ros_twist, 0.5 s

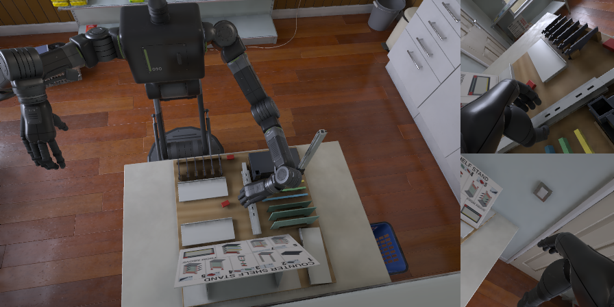R 472 -282 1278, 0 0 -100, 100 0 0, 96, tips 15 -12 123, 21 106 124, 4 106 125, -13 107 122, -28 104 102. L 539 270 870, 0 -1 -100, 1 100 -1, 40, tips 15 -19 124, 21 -74 125, 4 -74 125, -13 -75 121, -28 -77 109. Base. Camera 930 76 1981, -47 11 -88, 15 99 4

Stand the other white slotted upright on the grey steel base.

right_twist: {linear: {x: 0.000, y: 0.000, z: 0.000}, angular: {x: 0.00, y: 0.00, z: 0.00}}
right_gripper: {position: 0.096}
right_thumb: {thumb_x: 0.000, thumb_y: 0.000, thumb_z: 0.000}
right_index: {index_x: 0.000, index_y: 0.000, index_z: 0.000}
right_middle: {middle_x: 0.000, middle_y: 0.000, middle_z: 0.000}
right_ring: {ring_x: 0.000, ring_y: 0.000, ring_z: 0.000}
right_little: {little_x: 0.000, little_y: 0.000, little_z: 0.000}
left_twist: {linear: {x: 0.001, y: 0.001, z: -0.041}, angular: {x: 0.00, y: -0.01, z: 0.01}}
left_gripper: {position: 0.040}
left_thumb: {thumb_x: 0.000, thumb_y: 0.000, thumb_z: 0.000}
left_index: {index_x: 0.000, index_y: 0.000, index_z: 0.000}
left_middle: {middle_x: 0.000, middle_y: 0.000, middle_z: 0.000}
left_ring: {ring_x: 0.000, ring_y: 0.000, ring_z: 0.000}
left_little: {little_x: 0.000, little_y: 0.000, little_z: 0.000}
cmd_vel: {linear: {x: 0.000, y: 0.000}, angular: {z: 0.000}}
